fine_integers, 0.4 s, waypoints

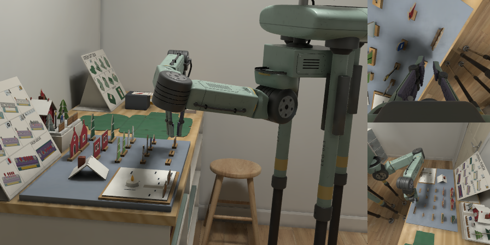R 461 -261 92, 0 1 -100, -100 -5 0, 20. Base. Camera 958 1400 516, -30 -93 -22, -96 29 5
46103,-26069,9201,-22720,21607,18,2001,0,0,0

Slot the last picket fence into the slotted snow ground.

44751,-29951,8617,-19161,24909,58,2001,-10,-4,0
